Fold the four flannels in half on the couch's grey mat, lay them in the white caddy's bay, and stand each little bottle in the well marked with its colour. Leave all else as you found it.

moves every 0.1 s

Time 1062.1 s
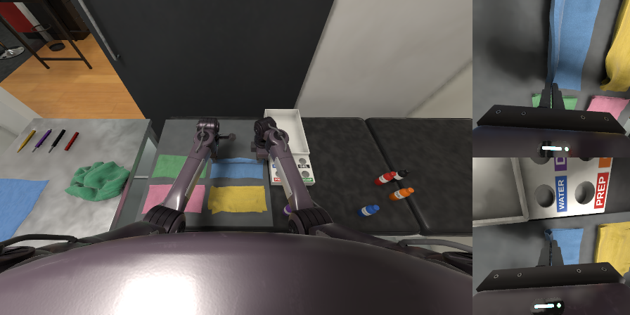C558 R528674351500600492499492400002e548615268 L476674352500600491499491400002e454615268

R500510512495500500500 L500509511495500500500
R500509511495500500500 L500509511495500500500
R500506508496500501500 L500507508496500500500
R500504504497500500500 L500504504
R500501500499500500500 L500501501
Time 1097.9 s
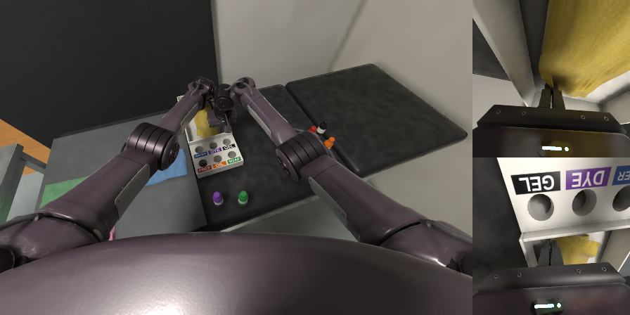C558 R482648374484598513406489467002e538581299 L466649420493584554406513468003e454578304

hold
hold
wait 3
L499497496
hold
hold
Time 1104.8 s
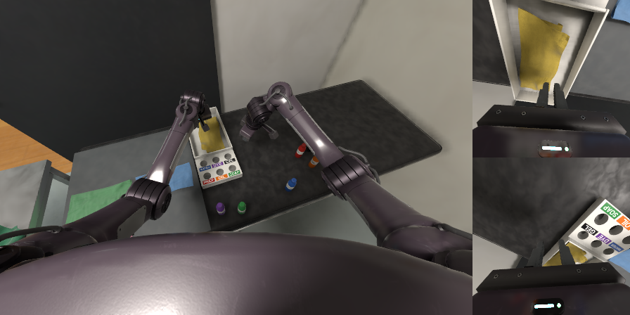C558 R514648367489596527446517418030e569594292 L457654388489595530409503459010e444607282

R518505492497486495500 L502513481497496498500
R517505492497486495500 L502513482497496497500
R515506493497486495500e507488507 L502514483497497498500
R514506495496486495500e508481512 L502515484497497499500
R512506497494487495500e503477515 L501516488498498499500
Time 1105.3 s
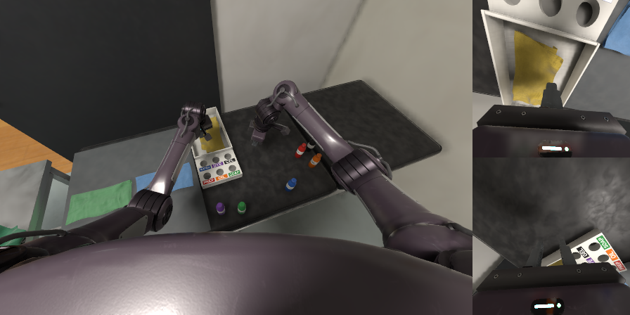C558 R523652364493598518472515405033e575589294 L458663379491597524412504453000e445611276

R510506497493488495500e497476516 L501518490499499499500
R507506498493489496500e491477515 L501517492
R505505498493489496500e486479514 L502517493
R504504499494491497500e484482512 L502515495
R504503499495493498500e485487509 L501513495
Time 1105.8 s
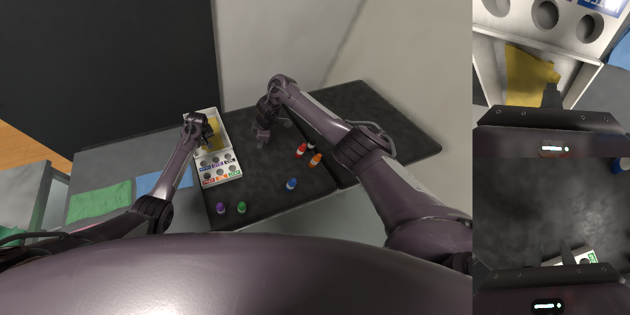C558 R527656363498600504494504400033e571578302 L459673375492597523412504452000e445613273

R503502499497495498500e487490507 L501510496
R502501499498498499500 L501507497
R501499499499499500500 L500505498
L500504498
R500499498e496495503
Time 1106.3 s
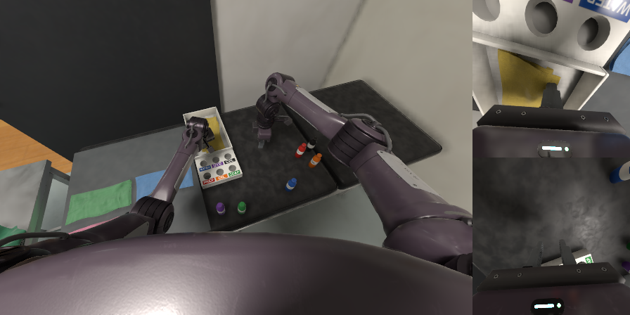C558 R528656364499600500499500400033e568575303 L459677374492597523412504452000e446613272

Re497494503 L500500499
L500500499
hold
hold
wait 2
R499499498 L500500501
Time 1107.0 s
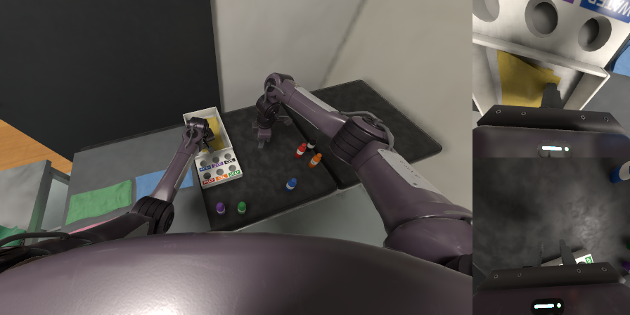C558 R528656363499600500499500400033e569574304 L459678374492597523412504452000e446613272

L500500502
hold
hold
R500499498
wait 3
L499500499
L500500498
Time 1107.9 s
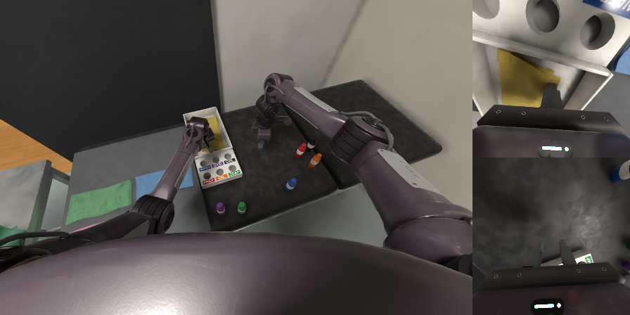C558 R528656363499600500499500400033e568574304 L459678375492597523412504452000e446613273

L501500497
L501500495
L501500493
L502499492
L502499493
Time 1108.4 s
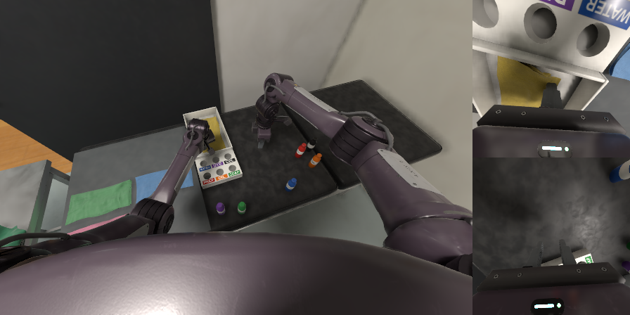C558 R528656363499600500499500400033e568574304 L460678372492597523412504452000e446614271

L502499493
L502497493
L501494495
L500491497
L500490498
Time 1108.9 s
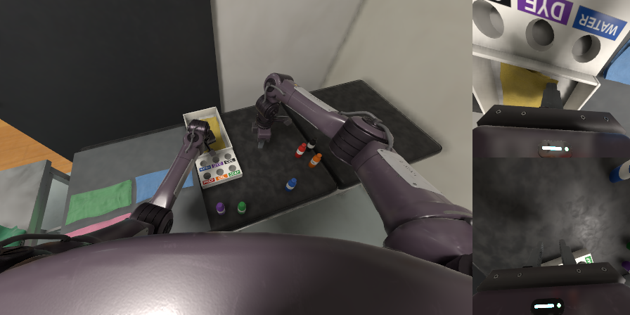C558 R528656363499600500499500400033e568574304 L461676370492597523412504452000e445615268

L500488499500499499510
L501486499500497499507
L503483499500495499510
L504480499501493499500
L505478499501491498506
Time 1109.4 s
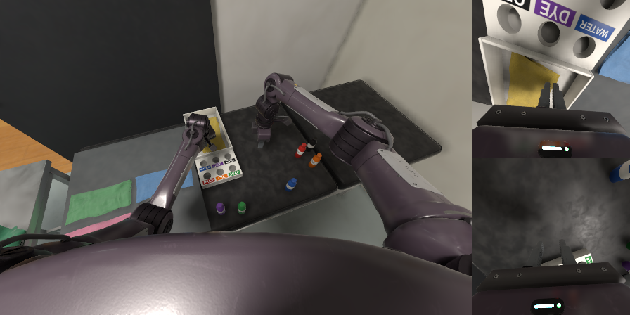C558 R528656363499600500499500400033e568574304 L462668370492597523416506446005e445615268

L505478499501491498500
L505479500501490498504
L505481500500489497500
L506483499499489497503
L506489497498488498500
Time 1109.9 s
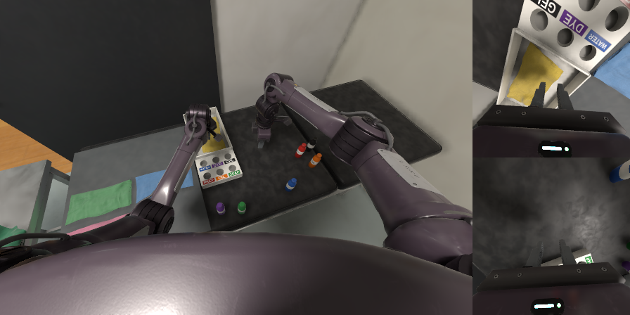C558 R528656363499600500499500400033e568574304 L465657370492597522429510430023e446614271

L506495496497486497500
L507498495497485497500
L508499495497485497504
L508500495497485497500
L508499495496485497500
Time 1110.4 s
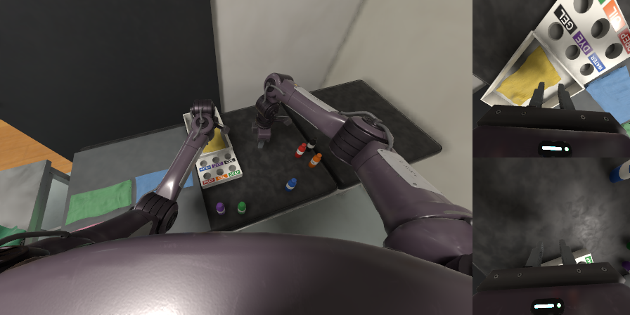C558 R528656363499600500499500400033e568574304 L469656368492599515450509414027e449612274

L507499495496485497500
L507499495497485497504
L507500495497485497500
L508499495496486496500
L508499496496486496500
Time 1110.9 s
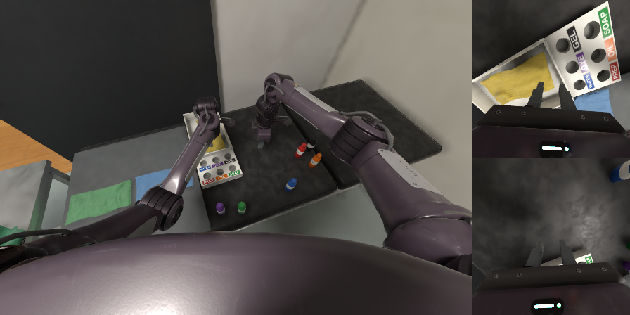C558 R528656363499600500499500400033e568574304 L473656366495600506477504403031e452610278

L507499496497486497503
L506499496498488498500
L504498497498492499500
L501499498499496499500
hold
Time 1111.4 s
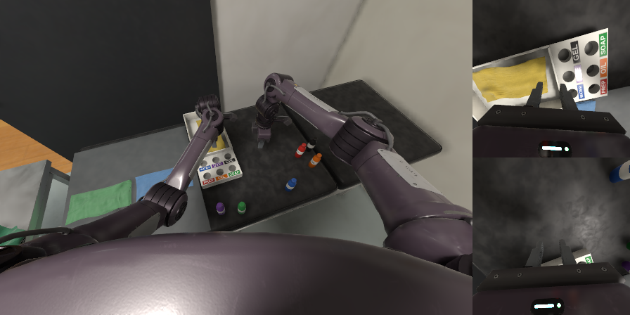C558 R528656363499600500499500400033e568574304 L476656365500600500499500400034e455608279

hold
hold
B499502504
B494512517
R499499498500500499500 B487524534
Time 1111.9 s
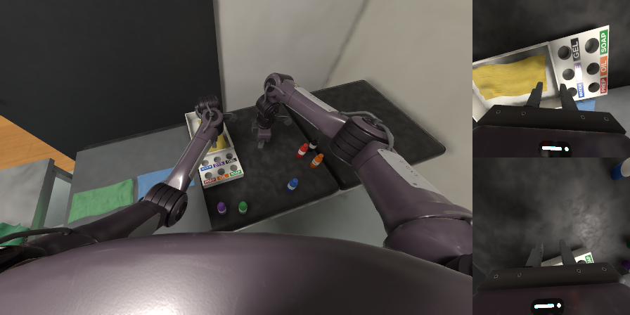C558 R527657363499600500499500400033e566574303 L475656364499600500499500400034e453608278

B482533547
L493498496 B481535550
B484530542
B490517525
L508499501 B497508511
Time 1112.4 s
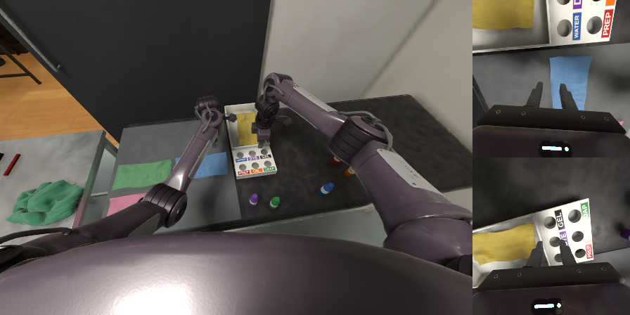C558 R529656364501600500499500400033e572574305 L478656365501600500499500400034e459608280

B500513515
B500527532
B498540547
B498544550
B498538542
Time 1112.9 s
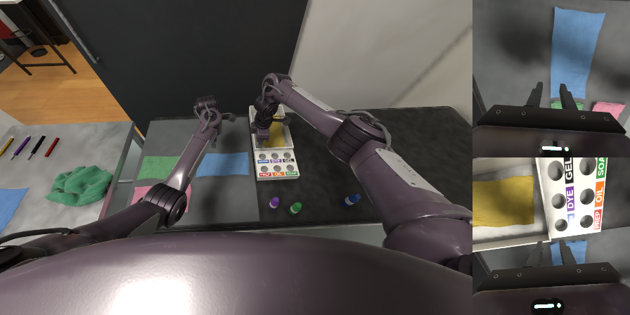C558 R527656363500600499499499400033e567574303 L475657364500600500499500400034e454608278

B499522525
hold
hold
hold
hold
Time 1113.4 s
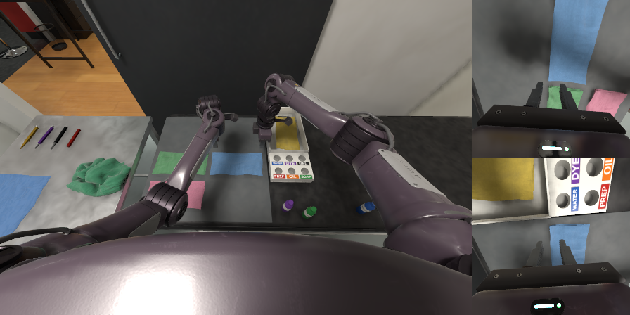C558 R528657363499600499499499400033e566574304 L476656364499600500499500400034e453608279

hold
hold
hold
hold
hold
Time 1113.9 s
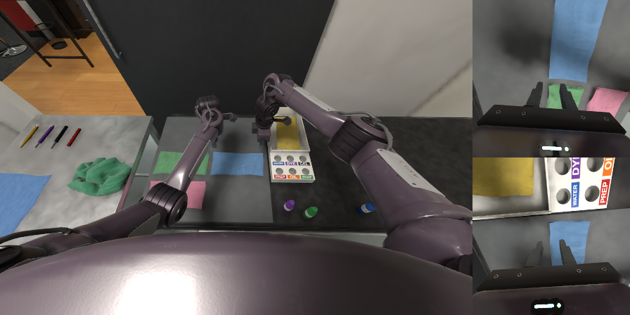C558 R528656363500600500499500400033e568574304 L477656364500600500499500400034e455608279

hold
R500503498500500501500 L500503498
R500507498 L500508498
R501513498500500503500 L502514498
R501518497501500504500 L503518498
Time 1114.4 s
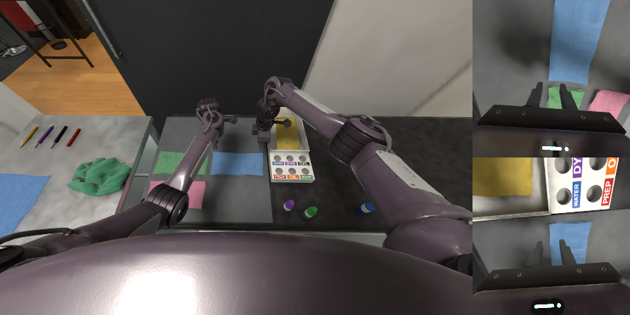C558 R528660363497600499499499400033e569575303 L477660364500600500499500400034e456608279

R502520497501500504500 L504520498
R501520497500500504500 L503521498
R501520497500500505500 L503521498
R501520497501500505500 L502520498
R501518497501501504500 L502518498
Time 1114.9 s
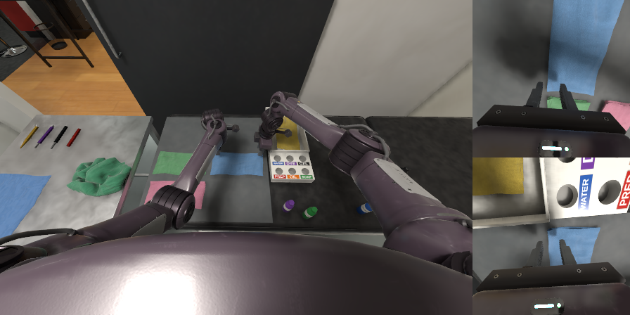C558 R529671362490599500499500400033e570581300 L479671364500600500499500400034e460608278

R501515497500501503500 L502516498e502498502
R500511498 L501512499e500499502
R499508498 L499508499e500499502
R499506498 L499506499e500498503
R500505498 L499505498
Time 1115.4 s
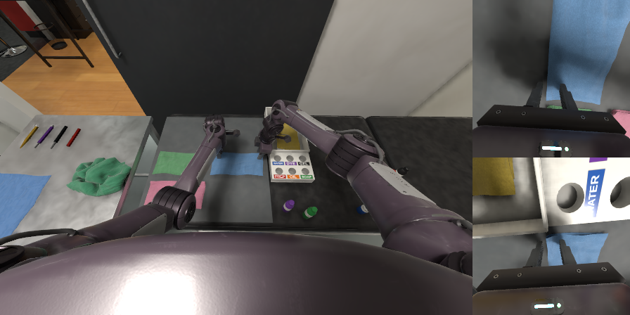C558 R529679362486599500498500400033e569583299 L480679364500600500499500400034e461608277

R500503498 L499503498
R500502498 L499502498
L499501498
R500500496 L500500497
R500500495 L500500496
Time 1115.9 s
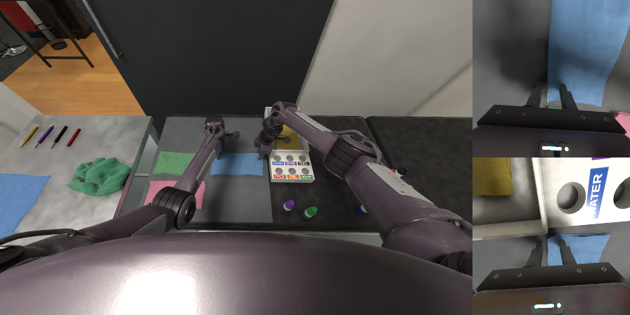C558 R529680362486599500498500400032e568584299 L480680364500600500499500400034e461608277

R500500495 L499500495
R500500494 L499500495
R500500494 L499500496
R500500495 L499500496500501500500
R500500496500500500496 L499500496500501500494
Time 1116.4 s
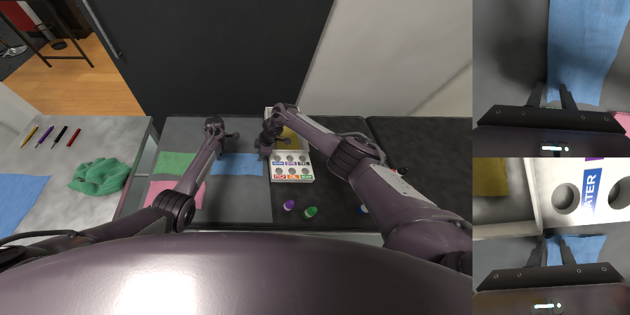C558 R529680360486599500498500400032e570585298 L479680362500600500498500400034e460609276

R500500496 L499500496
R500500495500500500490 L499500496500500500488
R500500494 L500500496
R500500494500500500484 L500500495500500500482
R500500495 L499500495
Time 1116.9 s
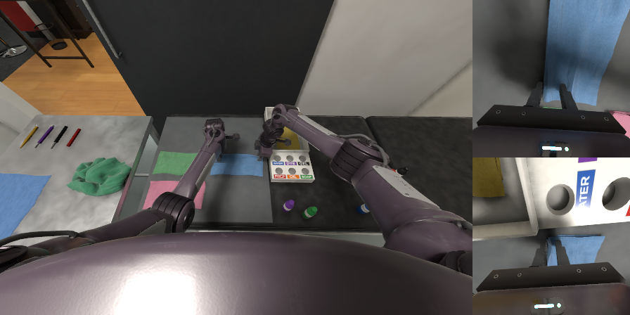C558 R529680359486599500498500400016e572585298 L479680360500600500498500400034e460611274

R499500495500500500493 L499500495500499499476
R500500495 L500500496
R500500495500500500495 L500500496500500500495
R500500495500500500495 L500500495500500500495
R499500495 L498501495500500500500
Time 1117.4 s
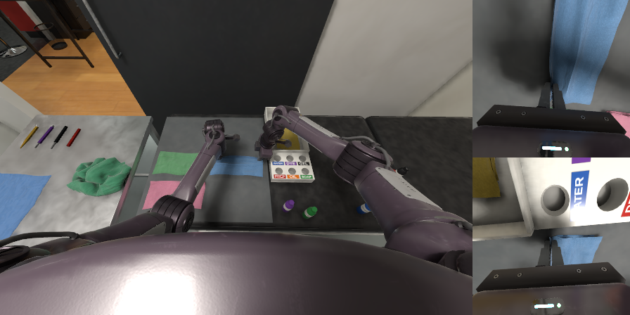C558 R529680357486599501498500400003e574586297 L480680359500600500498500400004e459612272

hold
L498502498
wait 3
R500499498 L498500498
R500497498501500500500 L498498498
R500493497 L498495498501500501500
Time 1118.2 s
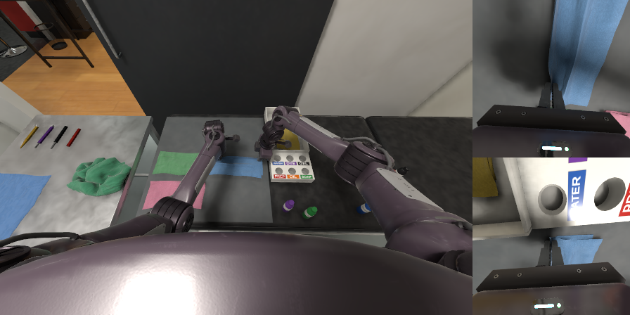C558 R529680356486599501498500400003e575586296 L480680358500600500498500400003e459612272

R500489497502500501500 L499490497502500501500
R499486497502500501500 L500486496503500501500
R499484496502500501500 L500483496503500501500
R499482497503500501500 L500482496503500501500
R499481497504500501500 L500481496503500501500
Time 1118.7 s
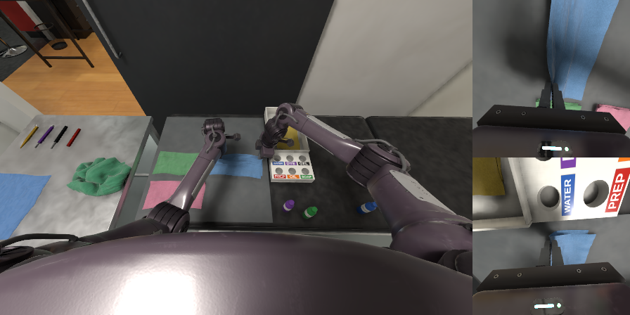C558 R529672355484599505498505400003e582586294 L480672356498600505498505400003e456615268

R498481497503500501500 L500481496503500501500
R497480497503500501500 L499481497504500501500
R496479499504500501500 L497480500504500501500
R496479501504500501500 L496479502504500501500
R495479503504500502500 L495478504504501501500
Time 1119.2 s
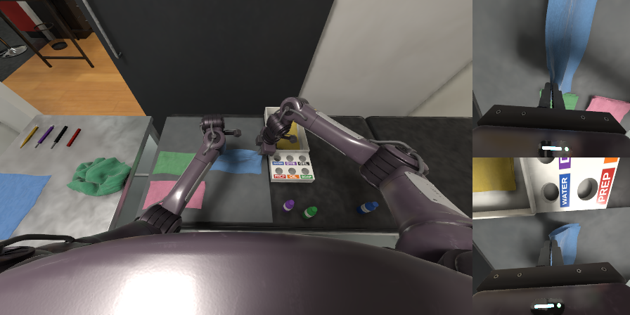C558 R527662355482598511498511401003e589584292 L479662356496599511498511401003e450616267

R495478504505501502500 L494478505504501502500
R494478504505501502500 L494477506504501502500
R493478504504501502500 L493478507504501501500
R493477504504502502500 L493478508504502501500
R491477504504502503500 L492478509504503502500
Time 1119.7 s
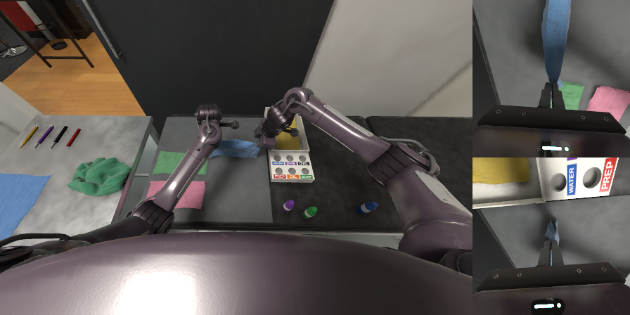C558 R524649358479595521495520402003e592582292 L476649360494598520495520402003e445615270

R488479503503504503500 L490478511503504502500
R486480502502506503500 L488479513502506502500
R483480502501507503500e494490509 L486480515500507502500
R482480501500509504500e493485512 L485481517499509502500
R480480500499510504500e491485512 L484481518499510502500
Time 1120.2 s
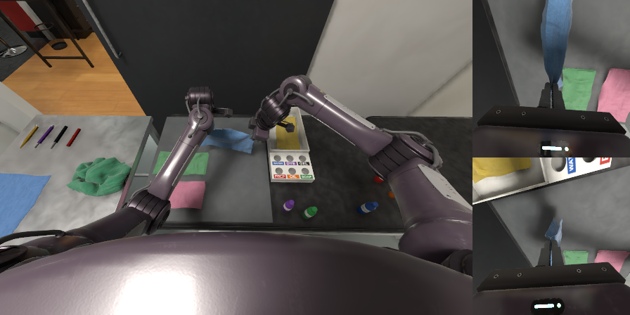C558 R517639360476593526484523404003e590577295 L470639367493597523484522404003e443611276

R479482500498511504500e488486512 L484481518499511503500
R478483500499511504500e487486512 L484483519499512503500
R477484500499512504500e486485512 L484484520499512503500
R475485500498513504500e483483513 L485485520499513503500
R475487500498514503500e479485513 L485487521499514503500
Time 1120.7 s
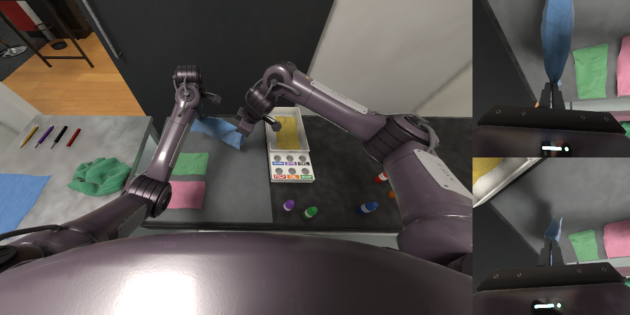C558 R503629360475592529459517411003e583569301 L460629380493597522459517410003e445605285

R474489500498514503500e477485512 L485489521498515503500
R473489500498514503500e475485511 L485489521498515503500
R472489501498515503500e471483511 L486488521499514504500
R471489501499515503500e470487509 L487489520500514504500
R471489501499515503500e469489507 L488489520500515503500
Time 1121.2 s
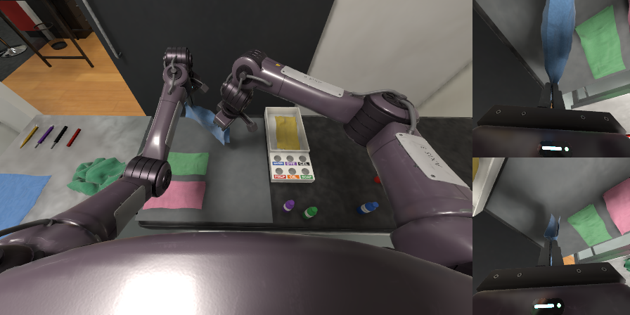C558 R490624361478592532437512423003e570561307 L453624391492597521437511423003e446595294

R472490501498515503500e467485506 L488489519499515503500
R471489502499515503500e465486504 L489489518500514504500
R471489503499515503500 L490489517500514504500
R472490503499514503500 L491489516500514504500
R473490503500513503500 L491490515500513503500
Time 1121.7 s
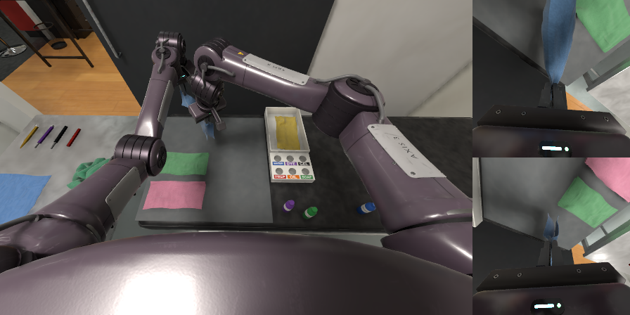C558 R472618363483592536415505447003e551555308 L447618403492597522416505447003e445583302

R475490503500512503500 L492491514500512503500
R478491503500511503500 L493491512501512503500
R482493502500509503500 L495492509501510503500
R486494501500507502500 L496493506501507502500
R491496501500505501500 L498495503501505501500
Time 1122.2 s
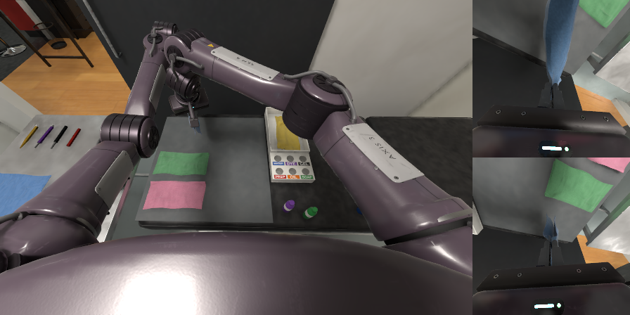C558 R460614365486592538407501464003e535552306 L443614411492597524406501465003e444572307

R494497500500503501500 L499497501500503501500
hold
hold
hold
hold
